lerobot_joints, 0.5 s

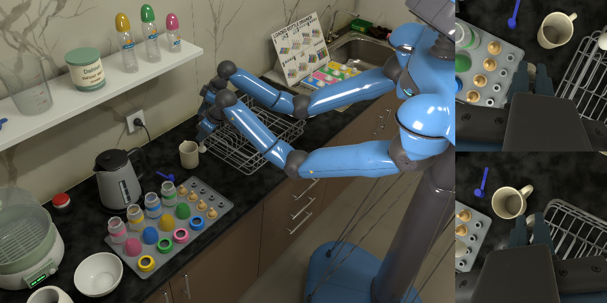R joints -5 54 68 1 -93 -2, 788 -144 236, 47 7 -88, 13 -99 0, 12. L joints -18 50 75 -3 -96 5, 740 9 236, 47 -11 -88, -22 -98 0, 12. Torso joints 671. Base. Camera 348 1065 1152, 20 -72 -66, -97 -26 -1
{"right_j1.pos": -5.3, "right_j2.pos": 53.6, "right_j3.pos": 67.9, "right_j4.pos": 1.3, "right_j5.pos": -93.0, "right_j6.pos": -1.6, "right_grip.pos": 12, "left_j1.pos": -18.4, "left_j2.pos": 50.2, "left_j3.pos": 74.8, "left_j4.pos": -2.7, "left_j5.pos": -96.2, "left_j6.pos": 4.6, "left_grip.pos": 13, "t1.pos": 670.8, "forward.pos": 0.0, "left.pos": 0.0, "turn_left.pos": 0.0}

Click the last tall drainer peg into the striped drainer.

{"right_j1.pos": -5.2, "right_j2.pos": 53.4, "right_j3.pos": 68.3, "right_j4.pos": 1.4, "right_j5.pos": -93.2, "right_j6.pos": -1.7, "right_grip.pos": 0, "left_j1.pos": -18.6, "left_j2.pos": 50.2, "left_j3.pos": 75.0, "left_j4.pos": -2.9, "left_j5.pos": -96.3, "left_j6.pos": 4.7, "left_grip.pos": 0, "t1.pos": 670.8, "forward.pos": -10.5, "left.pos": -118.1, "turn_left.pos": -11.7}
